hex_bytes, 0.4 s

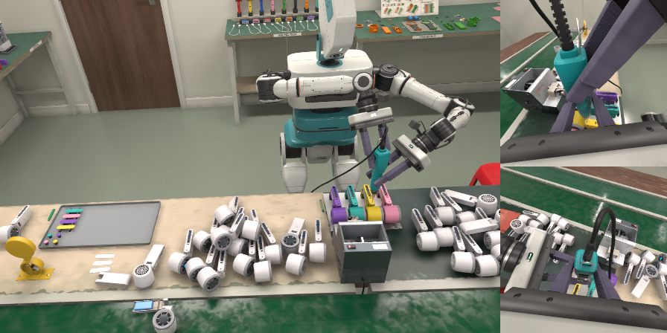R 364 772 985, 17 80 -58, -97 2 -25, 45. L 354 839 986, -81 54 -22, -26 0 97, 38. Base. Camera 1752, -4 61 79, 100 6 0

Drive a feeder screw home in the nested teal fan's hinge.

8528157BB800800800BAC8607E67D6800800800C75800800800
